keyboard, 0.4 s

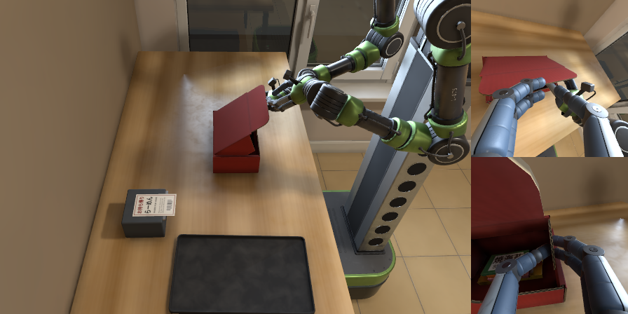R 57 817 1045, -96 27 3, 3 0 100, 0, tips 0 -3 139, 12 10 144, -12 11 145. L 143 695 938, -63 61 48, 36 -32 88, 13, tips 0 16 145, 12 -15 146, -12 -14 147. Base. Camera 928, 2 72 70, 100 -3 0

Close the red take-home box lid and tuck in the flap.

L> a12 f15 q2
